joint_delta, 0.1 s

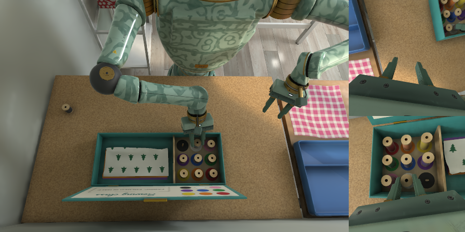R joints 96 21 -109 112 -160 85 69, 504 -34 53, 52 10 -85, 18 -98 0, 29. L joints 102 73 -97 140 -132 83 21, 411 243 143, 34 -17 -93, -43 -90 1, 48. Torso joints 275. Base. Camera 706 -149 842, -37 3 -93, 1 100 3

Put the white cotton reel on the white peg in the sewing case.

R497498493497496494508494 L501500500500501500500500 B500500500
